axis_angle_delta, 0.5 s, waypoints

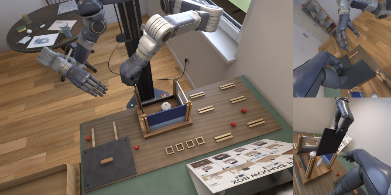R 411 -275 1156, 13 39 -91, 78 53 34, 96, tips 15 -12 123, 21 106 124, 4 106 125, -13 107 122, -28 104 102. L 497 -115 1218, 2 -3 -100, 2 100 -3, 1, tips 15 -38 124, 24 -53 125, 6 -53 125, -10 -43 56, -22 -41 51. Base. Camera 953 -127 1708, -59 7 -80, 27 95 -12

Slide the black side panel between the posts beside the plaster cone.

right position: 0.0 0.0 0.0; rotation: -0.94 -0.31 0.13 0.1
left position: 0.0 0.0 -0.3; rotation: 0.42 0.86 0.29 0.1; gripper: 0.0; thumb: 0.1 -1.1 -0.3; index: -0.1 0.5 -0.2; middle: -0.1 0.6 -0.3; ring: 0.0 0.0 0.0; little: 0.1 0.1 0.1
base: 0.0 0.0 0.0
